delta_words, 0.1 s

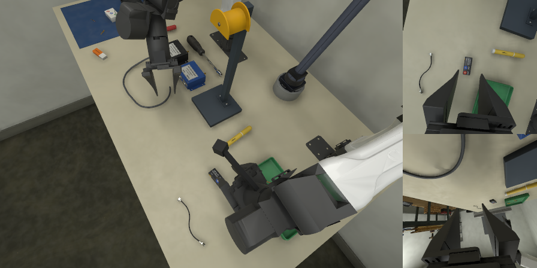R -84 497 388, 13 73 -67, 98 0 18, 50. L 88 482 128, -23 91 35, 81 -2 59, 45. Camera 589, 5 90 44, 100 -5 0

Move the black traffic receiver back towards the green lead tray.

done
